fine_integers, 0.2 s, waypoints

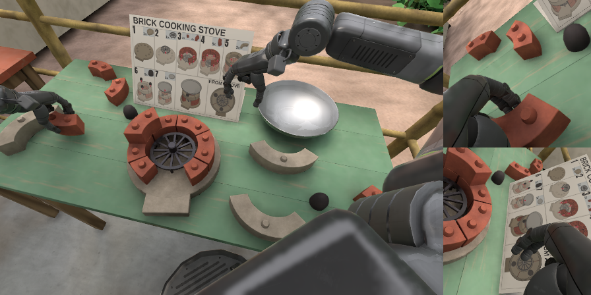R 430 -298 978, 0 0 -100, 86 51 0, 64, tips 15 7 124, 24 86 126, 6 86 125, -10 40 66, -21 39 60. L 682 176 868, 0 0 -100, -81 59 0, 44, tips 15 -17 124, 24 -75 125, 7 -76 125, -10 -40 58, -21 -40 53. Base. Head -29 52. Camera 92 -37 1342, 49 -30 -82, -48 -88 3
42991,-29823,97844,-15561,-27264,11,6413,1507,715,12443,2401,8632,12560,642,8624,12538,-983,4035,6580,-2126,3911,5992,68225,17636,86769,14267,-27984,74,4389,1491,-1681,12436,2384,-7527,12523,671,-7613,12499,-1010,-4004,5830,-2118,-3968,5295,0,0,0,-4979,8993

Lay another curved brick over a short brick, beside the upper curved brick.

42929,-29917,97869,-15544,-27264,104,6457,1515,694,12448,2393,8616,12553,636,8611,12537,-994,4009,6554,-2169,3965,5930,62518,13709,95806,11193,-29384,74,2896,1891,-5082,11435,2248,-5882,12140,572,-5956,12002,-997,-4108,5650,-2110,-4064,5111,33,-42,8,-4854,8981
